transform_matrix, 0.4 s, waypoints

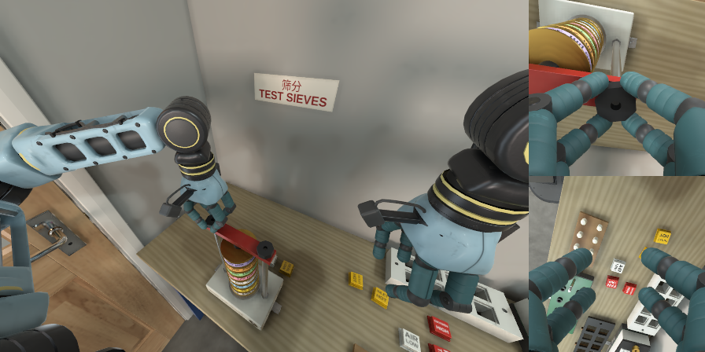R 302 -138 335, 0 -1 -100, 99 11 0, 37, tips 19 -26 131, 19 26 131, -19 26 131, -19 -26 131. L 354 200 282, 0 0 -100, 12 99 0, 8, tips 19 10 130, 19 -14 130, -19 -11 130, -19 12 130. Base. Camera 138 23 601, 77 20 -61, 25 -97 0
right matrix: -0.112 0.994 -0.001 0.302 0.994 0.112 -0.005 -0.138 -0.005 -0.002 -1.000 0.335; gripper: 0.037; thumb: 0.019 -0.026 0.131; index: 0.019 0.026 0.131; middle: -0.019 0.026 0.131; ring: -0.019 -0.026 0.131
left matrix: -0.993 0.118 -0.004 0.354 0.118 0.993 0.003 0.200 0.004 0.002 -1.000 0.282; gripper: 0.008; thumb: 0.019 0.010 0.130; index: 0.019 -0.014 0.130; middle: -0.019 -0.011 0.130; ring: -0.019 0.012 0.130
base: 0.000 0.000 0.000

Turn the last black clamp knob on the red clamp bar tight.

right matrix: -0.112 0.994 -0.001 0.302 0.994 0.112 -0.005 -0.138 -0.005 -0.001 -1.000 0.335; thumb: 0.019 -0.027 0.132; index: 0.019 0.027 0.131; middle: -0.019 0.027 0.131; ring: -0.019 -0.027 0.131
left matrix: -0.560 0.828 -0.004 0.354 0.828 0.560 0.005 0.199 0.006 0.000 -1.000 0.282; gripper: 0.000; thumb: 0.018 0.007 0.129; index: 0.019 -0.008 0.128; middle: -0.019 -0.009 0.129; ring: -0.019 0.006 0.128
